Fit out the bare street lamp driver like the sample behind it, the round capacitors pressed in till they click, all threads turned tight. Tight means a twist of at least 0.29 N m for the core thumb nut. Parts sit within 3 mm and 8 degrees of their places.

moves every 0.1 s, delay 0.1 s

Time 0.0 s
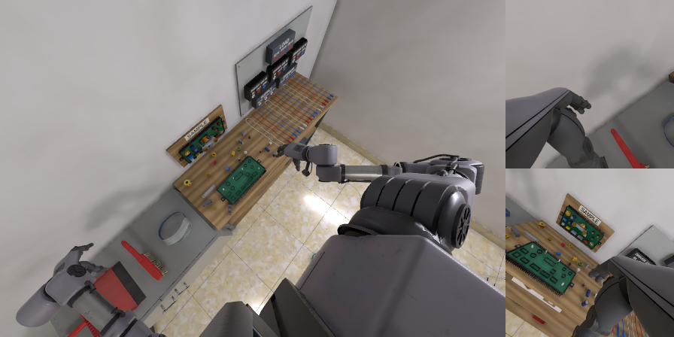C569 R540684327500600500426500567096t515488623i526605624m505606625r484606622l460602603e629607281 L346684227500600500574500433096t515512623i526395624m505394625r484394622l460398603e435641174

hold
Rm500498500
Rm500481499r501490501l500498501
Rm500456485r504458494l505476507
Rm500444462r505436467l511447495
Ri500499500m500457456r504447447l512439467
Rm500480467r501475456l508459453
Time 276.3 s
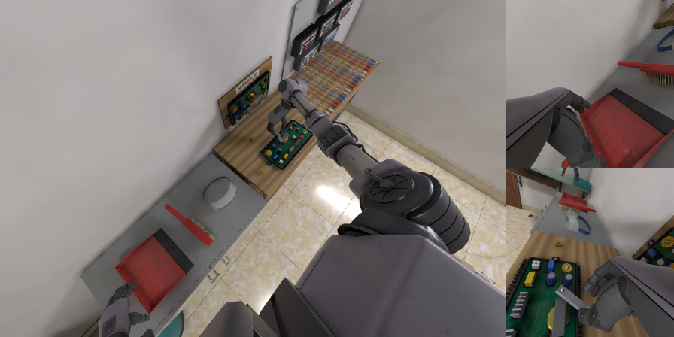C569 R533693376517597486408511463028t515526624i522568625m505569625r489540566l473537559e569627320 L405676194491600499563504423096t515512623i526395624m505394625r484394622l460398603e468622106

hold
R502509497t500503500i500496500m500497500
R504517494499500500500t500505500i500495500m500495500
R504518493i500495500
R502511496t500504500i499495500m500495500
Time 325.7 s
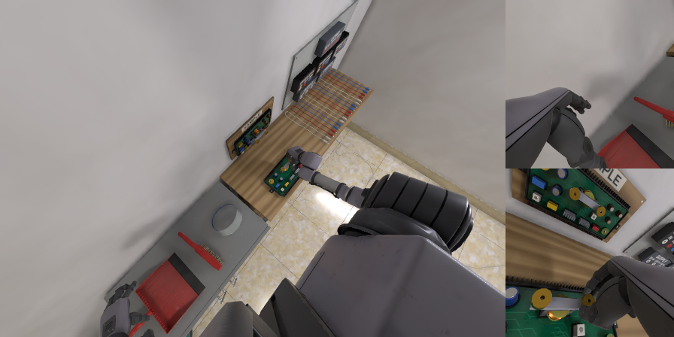C568 R556727352499600499472501596016t515530624i522560626m505562625r488542556l472539551e605640270 L404673198491600499563504422096t515512623i526395624m505394625r484394622l460398603e467620110

R502500502501555499500t501514496
R502500502500559500500
R502499501500560500500
R502499500500562499500m500494498
R502500500500561499500
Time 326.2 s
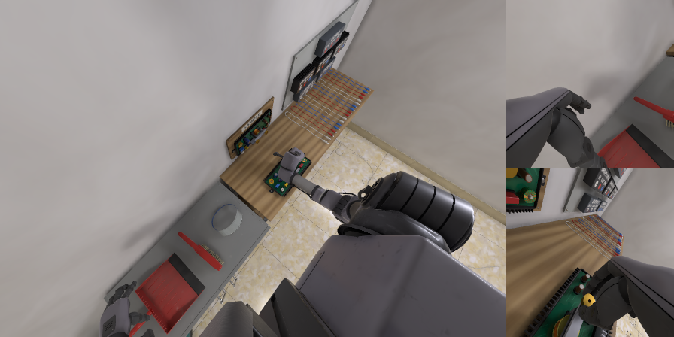C568 R556727353499600500568501573016t515529624i522559625m505562625r488543556l472540550e585649269 L404673198491600499563504422096t515512623i526395624m505394625r484394622l460398603e467620110

R502500500499560499500
R502500499499561499500
R501499499499562499500
R501500499499560500500
R501500499499556500500
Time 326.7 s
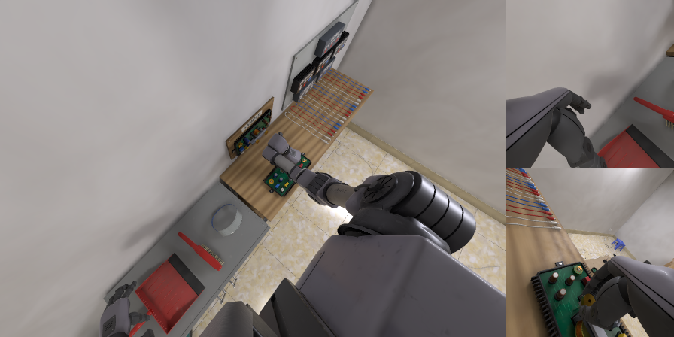C568 R557727353500600501596500472016t514529624i522559625m505562625r488543556l472540550e563648288 L404673198491600499563505422096t515512623i526395624m505394625r484394622l460398603e467620110

R500499499499537500500
hold
R499500499500502500500
Rt502513497m500494498
Rt502514496m500494497
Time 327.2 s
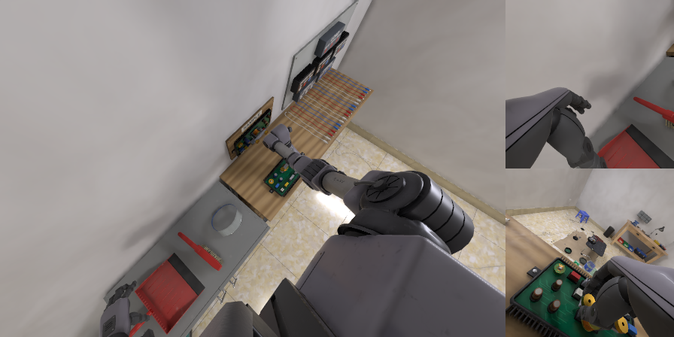C568 R557727353500600500575500434016t514529624i522559625m505562626r488543556l472540550e558643300 L404673198491600499563504422096t515512623i526395624m505394625r484394622l460398603e466620110

Rt502511497i499493498m500495498
R499500500500498500500t500504499i500498499m500498499
R499499500500493500500t499500500i500501500m500501500
R499500500500480500500t500499500
R500500500500466500500m500501500
